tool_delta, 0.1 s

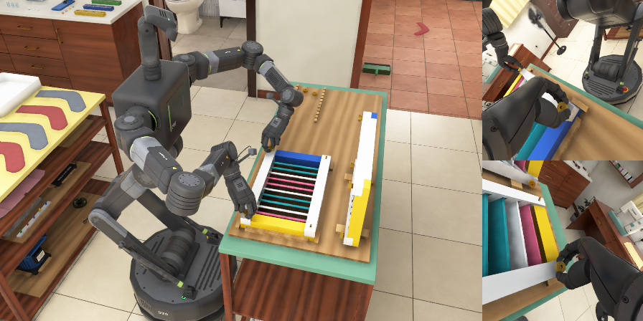R -13 1095 1081, 1 100 0, 53 -1 -85, 16, tips 12 32 123, 24 62 125, 6 63 125, -10 43 56, -22 42 51. L 90 1096 1451, 0 100 0, 71 0 71, 13, tips 17 -34 123, 23 -58 123, 6 -65 125, -10 -42 56, -22 -41 51. Base. Camera 1171, -2 63 78, 100 3 0

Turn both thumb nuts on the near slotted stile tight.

R499500500500500502485t512531486i497485494m500484493r500500500l500500500 L496500499499499501487t490474488i499508497m499518492r500500500l501501501 B500500500
